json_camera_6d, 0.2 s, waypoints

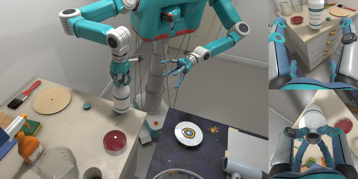R -59 -33 794, -2 70 72, -45 63 -63, 27, tips 0 -20 123, 20 0 122, 0 20 123, -20 0 123. L 181 -76 925, -84 53 -15, -51 -85 -14, 126, tips 0 73 123, 73 0 123, 0 -73 123, -73 0 123. Camera 760, 2 -70 -72
{"right": {"position": [-0.059, -0.033, 0.794], "rotation": [0.893, 0.335, -0.301, -0.450, 0.634, -0.628], "gripper": 0.027, "thumb": [0.000, -0.020, 0.123], "index": [0.020, 0.000, 0.122], "middle": [0.000, 0.020, 0.123], "ring": [-0.020, 0.000, 0.123]}, "left": {"position": [0.181, -0.076, 0.925], "rotation": [0.198, 0.038, -0.979, -0.509, -0.850, -0.137], "gripper": 0.126, "thumb": [0.000, 0.073, 0.123], "index": [0.073, 0.000, 0.123], "middle": [0.000, -0.073, 0.123], "ring": [-0.073, 0.000, 0.123]}}

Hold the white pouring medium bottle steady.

{"right": {"position": [-0.014, -0.052, 0.805], "rotation": [0.893, 0.333, -0.303, -0.450, 0.637, -0.626], "gripper": 0.012, "thumb": [0.000, 0.003, 0.109], "index": [-0.010, 0.000, 0.104], "middle": [0.000, -0.011, 0.102], "ring": [0.010, 0.000, 0.103]}, "left": {"position": [0.181, -0.077, 0.926], "rotation": [0.199, 0.038, -0.979, -0.509, -0.850, -0.137], "gripper": 0.126, "thumb": [0.000, 0.073, 0.123], "index": [0.073, 0.000, 0.123], "middle": [0.000, -0.073, 0.123], "ring": [-0.073, 0.000, 0.123]}}
